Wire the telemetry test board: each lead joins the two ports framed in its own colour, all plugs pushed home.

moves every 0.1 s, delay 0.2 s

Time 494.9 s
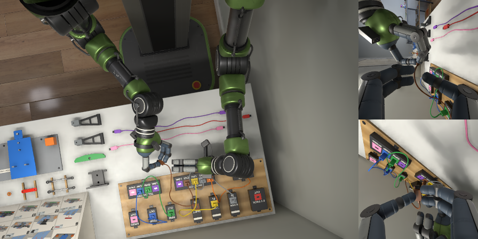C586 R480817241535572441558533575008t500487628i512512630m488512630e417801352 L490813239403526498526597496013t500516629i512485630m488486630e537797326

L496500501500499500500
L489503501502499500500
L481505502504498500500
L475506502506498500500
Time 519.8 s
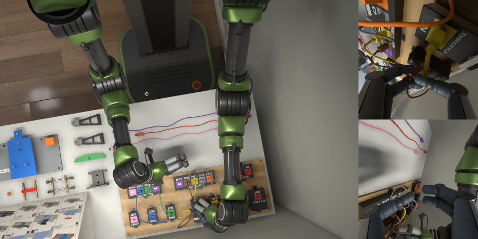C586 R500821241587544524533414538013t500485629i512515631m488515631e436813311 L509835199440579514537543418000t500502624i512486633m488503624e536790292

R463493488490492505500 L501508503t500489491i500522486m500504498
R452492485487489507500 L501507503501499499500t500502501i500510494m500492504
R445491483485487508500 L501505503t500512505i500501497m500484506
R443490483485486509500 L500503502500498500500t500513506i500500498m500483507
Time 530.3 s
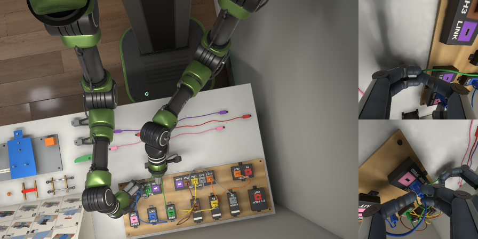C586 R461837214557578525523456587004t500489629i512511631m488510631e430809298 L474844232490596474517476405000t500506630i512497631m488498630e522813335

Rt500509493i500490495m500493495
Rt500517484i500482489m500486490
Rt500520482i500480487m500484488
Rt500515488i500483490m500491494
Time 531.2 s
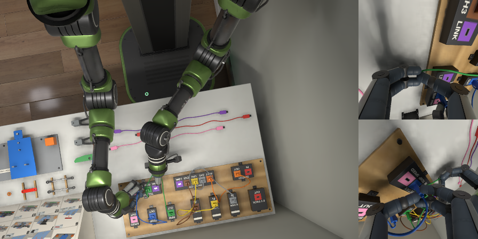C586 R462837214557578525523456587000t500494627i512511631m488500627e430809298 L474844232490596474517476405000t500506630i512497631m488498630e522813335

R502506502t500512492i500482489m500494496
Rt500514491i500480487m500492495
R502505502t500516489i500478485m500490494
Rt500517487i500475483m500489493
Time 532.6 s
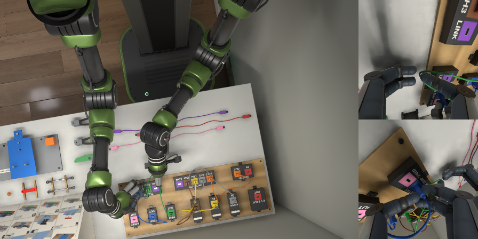C586 R462838214557578526522456587000t500493626i512514632m488501626e430809298 L474844232490596474517476405012t500515629i512486630m488486630e522813335

R500498502t500490502i500506499m500522504
R500497502t500494502i500500499m500519504 L500497499t500499500i500501500
R499495502i500497500m500509503 L500492499
R498495502t500498501m500499501 L500487500
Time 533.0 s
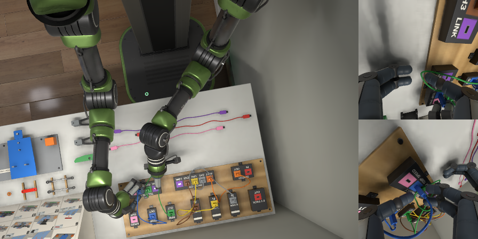C586 R462838214557578525522456587020t500483628i512522631m488518629e430809298 L473844231490596474517476405022t500520629i512481631m488481631e521813334

R495495503i500498500m500494501 L501482501
R492496505m500494500 L503477504
R489496506 L505471508
R487490506 L505473509
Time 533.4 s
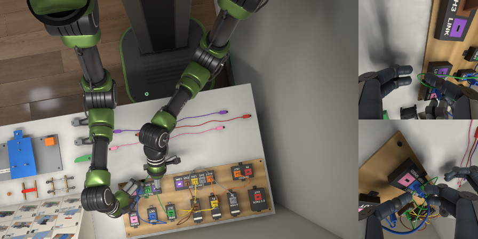C586 R461836214557578525522456587022t500481629i512519631m488521631e430809299 L473839231490596474517476405021t500519629i512482631m488481631e521813333

R488480504 L504481507
R490469504 L502491504
R491460505 L501496502
R492462506
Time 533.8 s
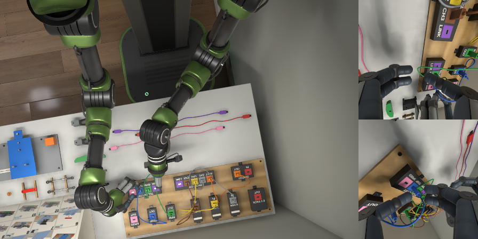C586 R456833216557578525522456587021t500480629i512519631m488518631e428809299 L474832233490596474517476405021t500519629i512482631m488481631e521813333

R495470506
R498482504
hold
R500497502
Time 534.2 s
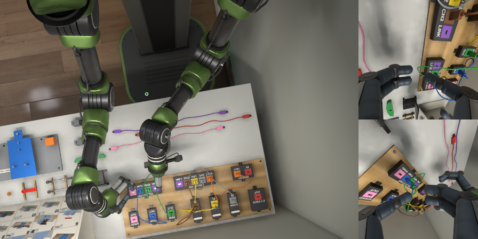C586 R454821217557578525523456587021t500480629i512519631m488518631e427808296 L475831233490596474517476405021t500519629i512482631m488481631e520813333

hold
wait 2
R506495504503502499500t500504500i500496500m500497500 L510499507501500500500
R513490507506504497500t500505498i500496498m500496498 L521499514502500499500
R522483512511508495500t500503500i500497500m500497500 L536500523504499498500
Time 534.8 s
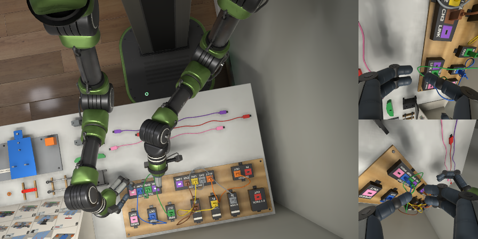C586 R454820217557578525522456587021t500480629i512519631m488518631e427807296 L475831233490596474517476405021t500519629i512482631m488481631e520813333

R529479516514510493500t500505497i500495498m500495498 L546499530505499498500
R534479518516511492500t500510494i500491496m500491496 L554500534507499498500
R536483520517512492500t500499501i500500501m500500501 L556499536507499498500
R539492521518512491500 L556499536507499497500
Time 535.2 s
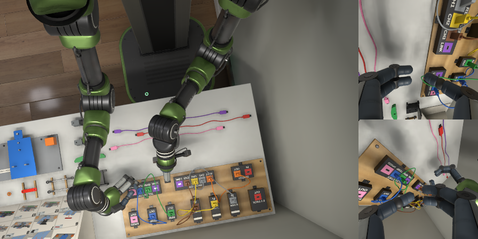C586 R459815220563573528526446580013t500485628i512515630m488515630e429807295 L484831240492597477518479404021t500519629i512482631m488481631e525815338

R540500522518512491500 L556499536507499497500
R541507523518512491500i500503501 L555499536507499497500
R541511523518513491500i500501500m500501500 L555500536507499497500
R542512524518513491500 L555500536507499497500
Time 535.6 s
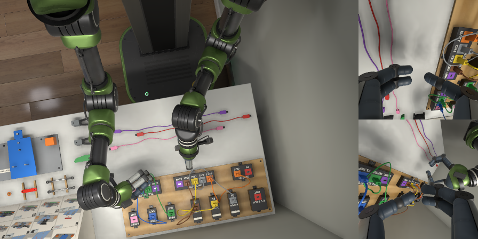C586 R472812227574560532530429563012t500485629i512514631m488514631e431807296 L503831252494599485518486403021t500519629i512482631m488481631e533817349

R542512524518513491500 L554502535507499497500
R542512524518512491500 L549510532507499497500
R540511523518512491500 L541518527507499497500
R534510520515510492500 L529520520
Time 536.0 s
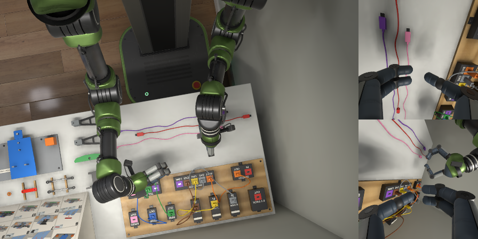C586 R487815235584545532530414542014t500484629i512515631m488515631e433810303 L522831264497600493519494402021t500519629i512482631m488481631e537818359

R526508515512508494500 L518517513503499498500
R516504509507505497500 L509510507
hold
R502500502
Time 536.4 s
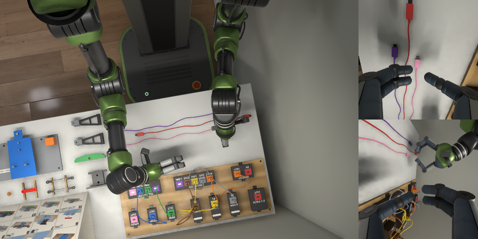C586 R499818242591531528526406521014t500484629i512515631m488515631e435813309 L533837272499600499520499402021t500519629i512482631m488481631e538817368

hold
hold
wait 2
L499500500
hold
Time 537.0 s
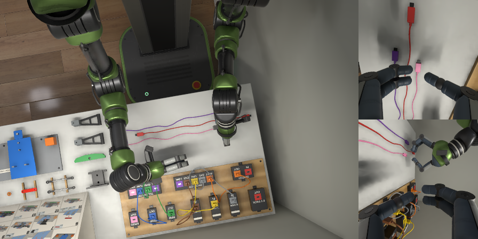C586 R501819243592530527526405518014t500484629i512515631m488515631e435813311 L534838273500600500520500402021t500519629i512482631m488481631e538817369

hold
L499499501
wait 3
L500508501
L500517501
L500522502501501500500
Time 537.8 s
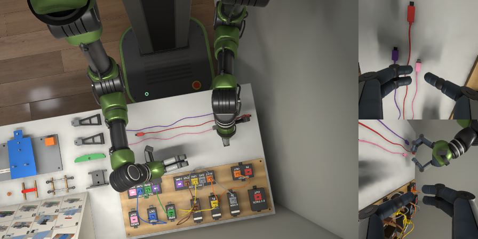C586 R501819243592530527526405518014t500484629i512515631m488515631e435813311 L534838272500600500520500402021t500519629i512482631m488481631e538817369

L500522502
L500518501
L500514501
L500508501
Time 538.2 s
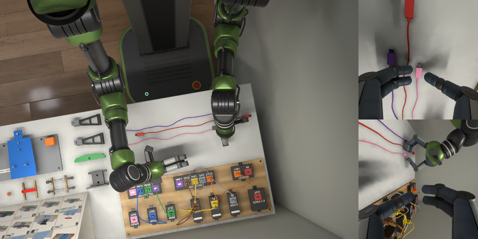C586 R501819243592530527526405518014t500484629i512515631m488515631e435813311 L534845273500600501520501402021t500519629i512482631m488481631e538817371

hold
hold
Lt500497501i500504500m500504500
Lt500496501i500505500m500505500
Lm500505500
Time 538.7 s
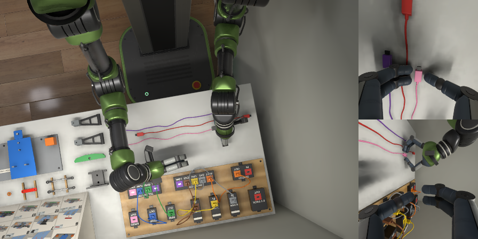C586 R501819243592530527526405518014t500484629i512515631m488515631e435813311 L534848272500600500520500402020t500519629i512482630m488481631e538817372

Lt500496501i500505500m500505500
Lt500496501i500505500m500505500
Lt500500501i500505500m500505500
Lt500499499i500501499m500502499
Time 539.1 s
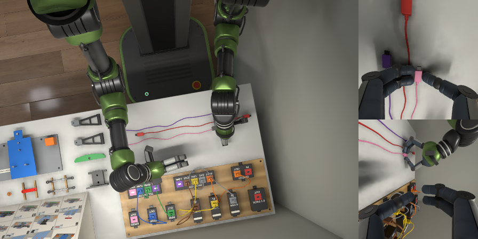C586 R501819243592530527526405518014t500484629i512515631m488515631e435813310 L534848272500600500520500402012t500515629i512486630m488486631e538817372

Lt500496498i500503498m500503498
Lt500493497i500504498m500505497
hold
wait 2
L500500500
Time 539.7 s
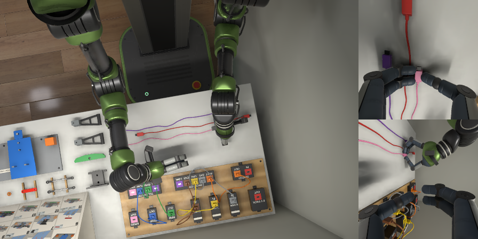C586 R501819243592530527526405518014t500484629i512515631m488515631e435813310 L534848272500600500520500402008t500513629i512488630m488488631e538817372

L500499498
L501499495
L501500492
Lt500497498i500503498m500502498
L500501496t500502499i500499499m500498499
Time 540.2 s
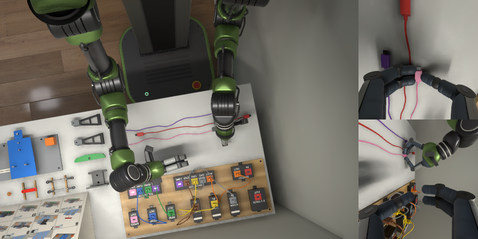C586 R501819243592530527526405518014t500484629i512515631m488515631e435813310 L534848271500600501520501402008t500513629i512488631m488488631e538817371

L500501500t500504501i500496500m500496500
Lt500505501m500496500
Li500496501
Lt500504502
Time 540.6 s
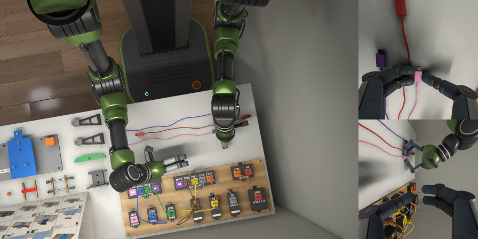C586 R501819243592530527526405518014t500484629i512515631m488515631e435813310 L534848270500600501520501402012t500515628i512486630m488486630e538817369

Li500497501
Lt500504502
L500502501
Lt500498501i500503500m500504500
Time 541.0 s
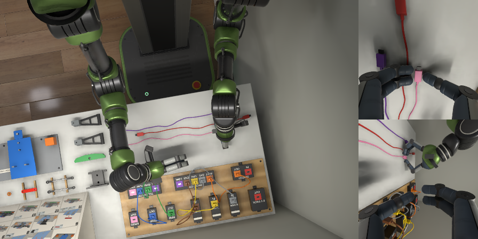C586 R501819243592530527526405518014t500484629i512515631m488515631e435813311 L534848270500600500520500402016t500517629i512483631m488484631e538817369

Lt500496501i500505500m500505500
Lm500505500
Lt500496500i500505500m500505500
Lt500501500i500505500m500500499
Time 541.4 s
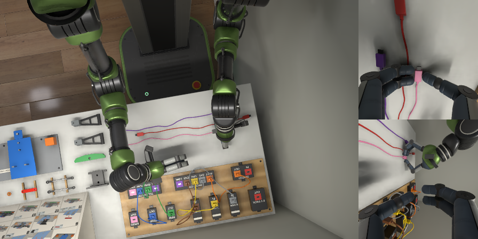C586 R501819243592530527526405518014t500484629i512515631m488515631e435813310 L534848270500600500520500402012t500515629i512485631m488487631e538817369

Lt500498499i500502499m500502499
Lt500496498i500503498m500503498
Lt500493497i500504497m500505498
Li500504498
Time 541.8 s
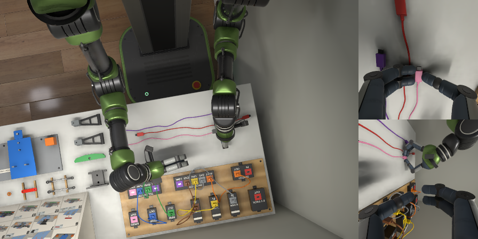C586 R501819243592530527526405518014t500484629i512515631m488515631e435813310 L534848270500600500520500402009t500514629i512487631m488488630e538817369

hold
Lt500495498
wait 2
L500500501t500493496i500506497m500506497
L500497501t500491495m500507496
L500489501i500507497
L499480500498499501500
L497471497495496503500
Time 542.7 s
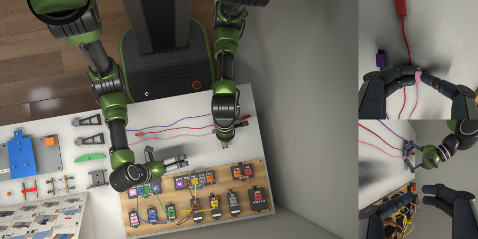C586 R501819243592530527526405518014t500484629i512515631m488515631e435813310 L534847270500600501520501402007t500512628i512488630m488488630e538817369

L495466495492493505500
L492464491489490508500
L491465489486487509500
L489467487485486510500
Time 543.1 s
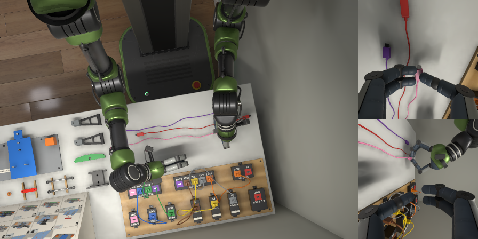C586 R501819243592530527526405518014t500484629i512515631m488515631e435813311 L533840269498600496523497403004t500511627i512489630m488489630e538817368

L488469486484486510500
L486474482484486510500
L483480479484486510500
L480485476484486510500
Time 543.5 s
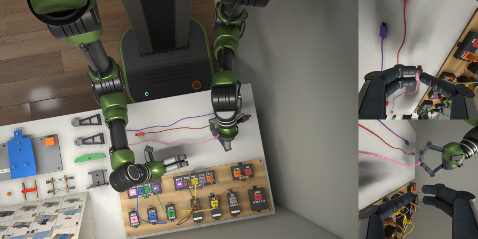C586 R501819243592530527526405518014t500484629i512515631m488515631e435813311 L529827263488596476541483410004t500511627i512489630m488489630e538817368

L479488474484486510500
R500499500 L479489473484486510500
R502497499501501499500 L479490473484486510500
R506490493502502498500 L479490474484486510500
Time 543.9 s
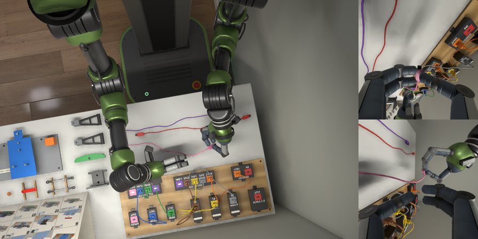C586 R501819243592530527526405518014t500484629i512515631m488515631e435813311 L523822254483588456557473423004t500511627i512489630m488489630e539817367

R510484488504503497500 L479491476485487510500
R511482486504503498500 L483492481488490508500
R509485488504503498500 L488494486492493506500
R506491493 L494497493495496503500
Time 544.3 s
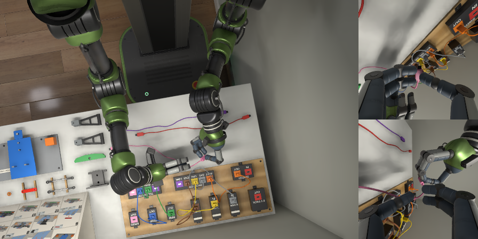C586 R503816240593527526524404514014t500484629i512515631m488515631e436812308 L516818245482577439572468438004t500511627i512489630m488489630e539817364

hold
hold
hold
hold
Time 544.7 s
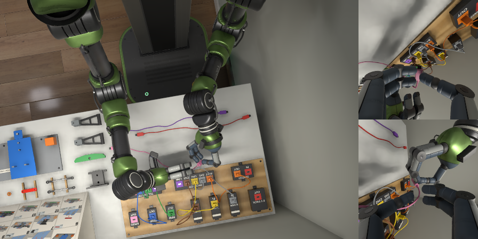C586 R505813237594525524523403511014t500484629i512515631m488515631e437811304 L514817242482573433576467444004t500511627i512489630m488489630e538818363

hold
hold
L500499501
hold
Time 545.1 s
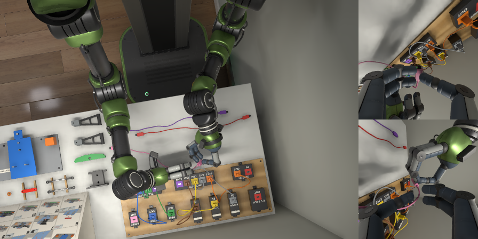C586 R505813237594525524523403511014t500484629i512515631m488515631e437811304 L514817242482572433576467444004t500511627i512489630m488489630e538818363

hold
R507503502501500501500
R514506502503501502500
R521508503504501503500
R523508504504502503500
R521507504
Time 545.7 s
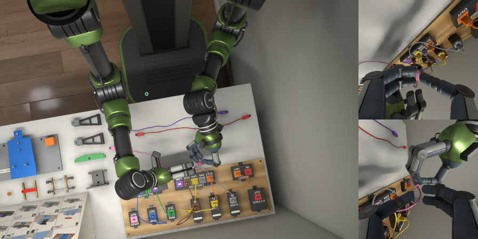C586 R508814238594526524524403509014t500484629i512515631m488515631e437811304 L514817242482572433576467444004t500511627i512489630m488489630e538818363

R517505505
R510502503500500501500
hold
hold
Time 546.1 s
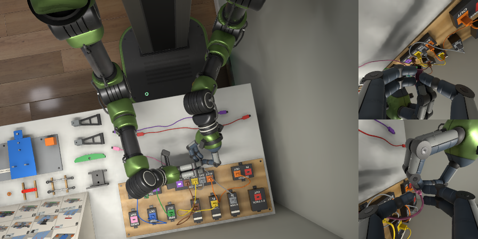C586 R515816239593527524527404506014t500484629i512515631m488515631e440810304 L514817242482572433576467444004t500511627i512489630m488489630e538818363

Rt500504500i500497501m500496500
Rt500505500i500496501m500495500
Rm500495500
Rt500505500i500496501m500495500
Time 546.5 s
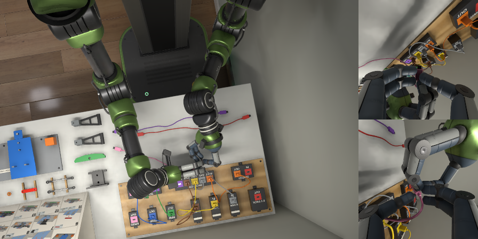C586 R515817239593528524527404506011t500485629i512513630m488513631e440810304 L514817242482573433576467444004t500511627i512489630m488489630e538818363

Rt500505500i500495500m500495500
Rt500501500i500495500m500495500
Rt500499500i500495500m500495500
Rt500505497i500496498m500497498
